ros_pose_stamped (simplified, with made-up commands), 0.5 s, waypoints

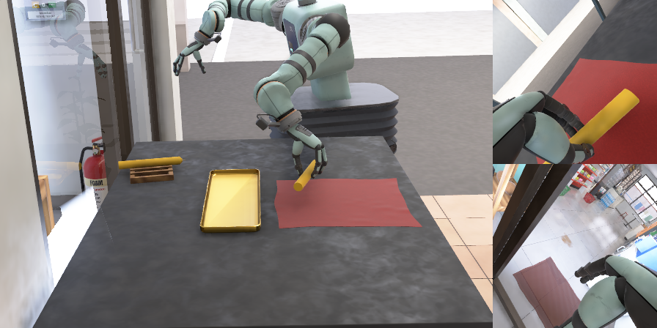R 469 -159 123, 0 0 -100, 99 10 0, 81, tips 13 -10 103, 18 89 104, 3 90 105. L 246 780 60, 4 7 -100, 89 -46 0, 17, tips 13 -23 104, 17 -52 106, 3 -53 105. Base. Camera 573 2183 606, -12 -93 -34, -99 14 -3
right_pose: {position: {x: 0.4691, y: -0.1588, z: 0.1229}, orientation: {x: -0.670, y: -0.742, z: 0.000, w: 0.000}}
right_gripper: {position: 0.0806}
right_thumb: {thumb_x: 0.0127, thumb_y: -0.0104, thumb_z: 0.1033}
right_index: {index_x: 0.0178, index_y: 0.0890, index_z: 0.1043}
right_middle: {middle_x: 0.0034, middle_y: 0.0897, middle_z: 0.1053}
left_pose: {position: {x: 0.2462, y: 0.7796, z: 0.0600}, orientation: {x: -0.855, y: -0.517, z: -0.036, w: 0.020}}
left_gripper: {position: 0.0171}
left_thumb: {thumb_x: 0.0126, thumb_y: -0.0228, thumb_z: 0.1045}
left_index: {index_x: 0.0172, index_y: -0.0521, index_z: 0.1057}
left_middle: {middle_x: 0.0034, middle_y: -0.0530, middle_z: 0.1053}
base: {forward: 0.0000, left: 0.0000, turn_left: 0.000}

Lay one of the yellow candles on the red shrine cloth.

right_pose: {position: {x: 0.4689, y: -0.1597, z: 0.1226}, orientation: {x: -0.670, y: -0.742, z: 0.000, w: 0.000}}
right_thumb: {thumb_x: 0.0126, thumb_y: -0.0103, thumb_z: 0.1033}
right_middle: {middle_x: 0.0034, middle_y: 0.0896, middle_z: 0.1053}
left_pose: {position: {x: 0.1496, y: 0.8294, z: 0.0519}, orientation: {x: -0.773, y: -0.633, z: -0.031, w: 0.024}}
left_gripper: {position: 0.0028}
left_thumb: {thumb_x: 0.0137, thumb_y: -0.0354, thumb_z: 0.1010}
left_index: {index_x: 0.0173, index_y: -0.0441, index_z: 0.1034}
left_middle: {middle_x: 0.0036, middle_y: -0.0492, middle_z: 0.1040}
base: {forward: 0.0008, left: -0.0002, turn_left: 0.000}
